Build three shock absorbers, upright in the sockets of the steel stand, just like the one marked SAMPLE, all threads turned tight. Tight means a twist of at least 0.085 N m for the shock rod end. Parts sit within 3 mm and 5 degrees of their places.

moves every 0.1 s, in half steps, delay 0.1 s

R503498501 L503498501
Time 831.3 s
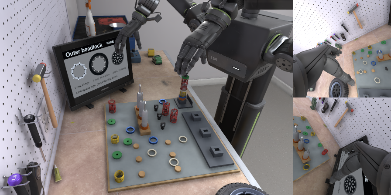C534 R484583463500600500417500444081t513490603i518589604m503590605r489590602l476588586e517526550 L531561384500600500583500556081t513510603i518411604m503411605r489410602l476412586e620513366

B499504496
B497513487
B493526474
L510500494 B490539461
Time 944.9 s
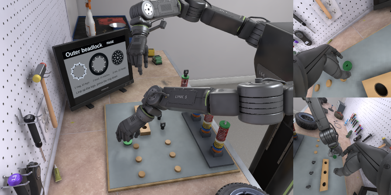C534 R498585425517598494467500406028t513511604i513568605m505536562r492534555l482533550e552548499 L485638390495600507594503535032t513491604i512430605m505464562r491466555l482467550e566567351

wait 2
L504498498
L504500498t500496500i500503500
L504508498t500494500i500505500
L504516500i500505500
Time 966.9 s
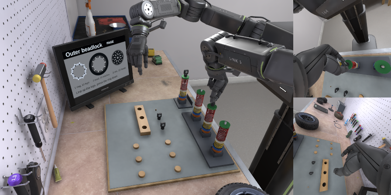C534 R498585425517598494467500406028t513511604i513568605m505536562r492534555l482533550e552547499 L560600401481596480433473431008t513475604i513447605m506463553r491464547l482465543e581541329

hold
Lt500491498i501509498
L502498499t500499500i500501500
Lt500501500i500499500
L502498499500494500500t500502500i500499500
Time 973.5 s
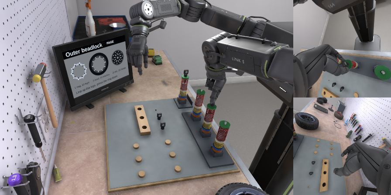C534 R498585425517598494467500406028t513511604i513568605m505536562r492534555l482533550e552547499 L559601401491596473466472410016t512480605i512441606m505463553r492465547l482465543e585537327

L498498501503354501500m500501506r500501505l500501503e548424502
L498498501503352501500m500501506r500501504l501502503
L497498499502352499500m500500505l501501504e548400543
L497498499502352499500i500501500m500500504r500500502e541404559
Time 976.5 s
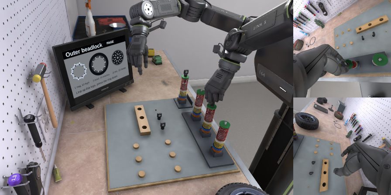C534 R498585425517598494467500406028t513511604i513568605m505536562r492534555l482533550e552547499 L559601401526596511588472538009t513476604i513447605m506463558r492466552l483466547e593512345

L503498503502646499500
L504498505501648502500m500500497r500500498l500500498e496560422
L504498505501650502500
L506498504501650502500m500500498r500499498l500499498
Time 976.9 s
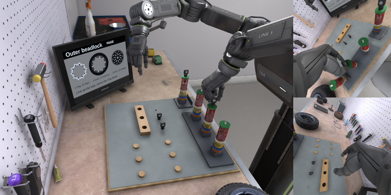C534 R498585425517598494467500406028t513511604i513568605m505536562r492534555l482533550e552547499 L559601401527596491591472471009t513476604i513448605m506463556r492466550l482467545e593521331

L505500502501650502500m500500498e479580448
L507500501503648501500
L507500501502648499500
L509498501502650499500m500499499r500499499l500499499e461574494
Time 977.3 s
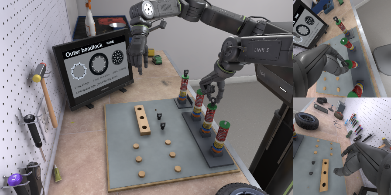C534 R498585425517598494467500406028t513511604i513568605m505536562r492534555l482533550e552547499 L559601401511596475539472412009t513476604i513448605m506463553r492466548l482466544e589534324

L508498499500650500500e457564511
L508498499500652500500e458548524
L508500499500644500500e464514538
L506500500502604499500e477496533
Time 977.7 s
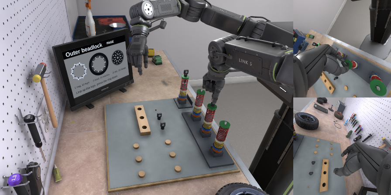C534 R498585425517598494467500406028t513511604i513568605m505536562r492534555l482533550e552547499 L559601400486596476452472417009t513476604i513448605m506462553r492465547l482465543e583542327

L504498498502558499500
hold
hold
hold
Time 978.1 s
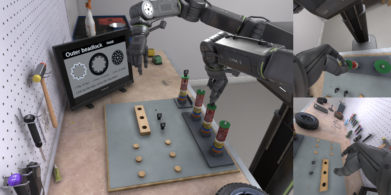C534 R498585425517598494467500406028t513511604i513568605m505536562r492534555l482533550e552547499 L559601401482596481433474431009t513476604i513448605m506462553r492465547l482465543e581541329

hold
L503498501t500491497i502509497
Lt500499500i500501500
L503498501498498501500t500501500i500499500
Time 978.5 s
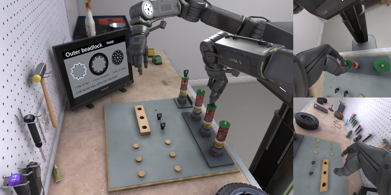C534 R498585425517598494467500406028t513511604i513568605m505536562r492534555l482533550e552547499 L559601401482596481433473431010t513477604i513447605m506462553r492465547l482465543e581541329

L502498499498494501500t500502500i500499500
L502498499498474501500t500502500i500498500
L500500500500450500500t500503500i500498500
L500500500501412502500t500503500i500497500e527474481
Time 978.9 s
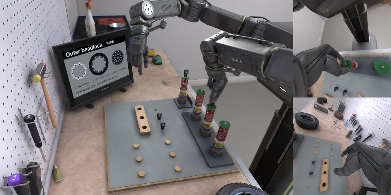C534 R498585425517598494467500406028t513511604i513568605m505536562r492534555l482533550e552547499 L559601401484596478441473424014t513479604i513444606m506462553r492465547l482465543e582540329

L498500501500382500500t500501500
L498498501500362500500e545438488
L498498501500354500500
L498496501501352502500e548410522
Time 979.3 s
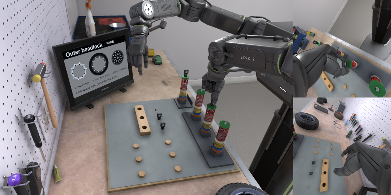C534 R498585425517598494467500406028t513511604i513568605m505536562r492534555l482533550e552547499 L559601400502596472504472404016t513480604i513442606m506462553r492465547l482465543e588531327

L497496499503352501500i500499500m500501504r500500502l500500502
L497498499503352501500m500500505r500501503l500502504
L498498496502350499500m500500505r500502504l500501503e532418567
L498498496500350500500m499500505r500501505l501502504e517440564
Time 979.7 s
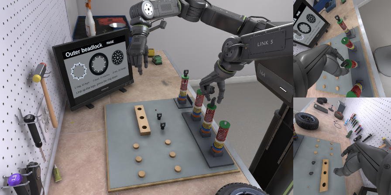C534 R498585425517598494467500406028t513511604i513568605m505536562r492534555l482533550e552547499 L559601400522596482574472439016t513480604i513441606m506462557r492466550l482466546e596516334

L500498496500350500500l501501503
L500498494501350502500m500501503e500464569
L501498493501350502500m500501502r500500502e494472569
L504500494498350501500m500500501l500500501e482486563
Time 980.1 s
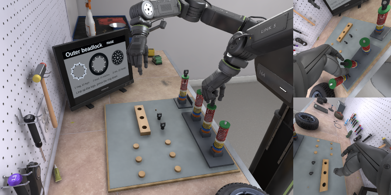C534 R498585425517598494467500406028t513511604i513568605m505536562r492534555l482533550e552547499 L559601400528596505595471515016t513480604i513441606m505463561r492466554l482467549e597509345

L505498496498358501500m500500501e476498553
L505500496498396501500
Lm500500501
L504500498500478500500
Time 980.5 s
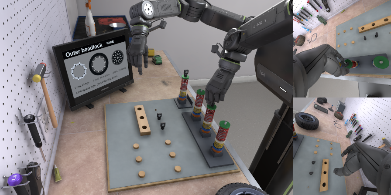C534 R498585425517598494467500406028t513511604i513568605m505536562r492534555l482533550e552547499 L559601400519596520566472570016t513480604i513441606m505464562r492466555l482467550e594508352

hold
hold
hold
Lt500495500i500506500
hold
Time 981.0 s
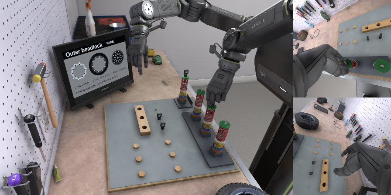C534 R498585425517598494467500406028t513511604i513568605m505536562r492534555l482533550e552547499 L559601400519596520565472571015t513479604i513442606m505463562r492466555l482467550e594508352

L502498499500502500500t500495500i500507500
Lt500498500i500503499
Lt500494498i501509497m500500499
L502500499501506502500t501487496i502515495m500500497r500500498l500500498
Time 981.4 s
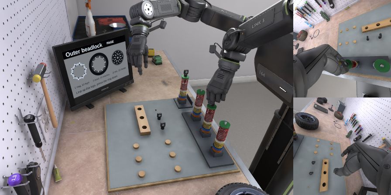C534 R498585425517598494467500406028t513511604i513568605m505536562r492534555l482533550e552548499 L559601400519596520566472570010t513477605i513446606m505463562r492466555l482467550e594509352

L502500499501524502500t501482494i503519493l501500498
L501498502500550500500m500500497r500500497
L501498502500588500500t501482494m500500497l501500498
L500498504500618500500r500500498e498532432
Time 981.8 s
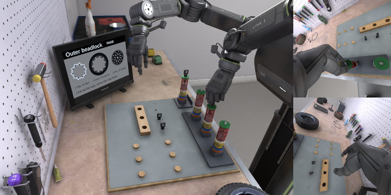C534 R498585425517598494467500406028t513511604i513568605m505536562r492534555l482533550e552547499 L559601400522596517576472559008t513476604i513447605m505463559r492466553l483467548e594510348

L502498504501638502500m500500497r500500498l500500498
L504498505503646501500e498550416
L504498505503648501500m500500497r500500498l500500498
L504498505500648500500
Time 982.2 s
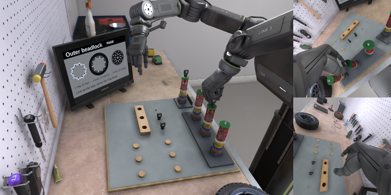C534 R498585425517598494467500406028t513511604i513568605m505536562r492534555l482533550e552547499 L559601401528596497595472490008t513476604i513447605m505463556r492466551l482467546e594517335

L506498504501648502500m500500498r500500498l500499498
L505498502501650502500e478582446
L507500501503650501500
L507500501500650500500m500499499r499499499l500499499
